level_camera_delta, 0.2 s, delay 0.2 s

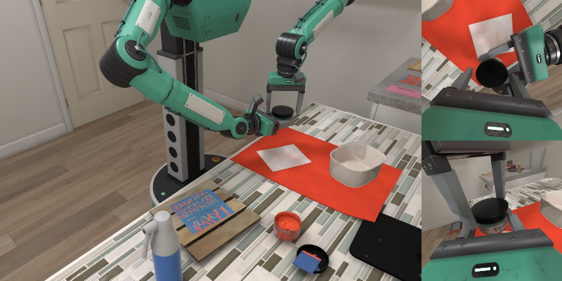R 241 523 977, 84 14 52, 53 -1 -85, 65. L 238 488 976, 0 100 0, -100 0 5, 87. Camera 1416, 0 53 85, 100 0 0

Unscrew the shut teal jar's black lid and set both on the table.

R500500500500500500490 L500500500500605500500
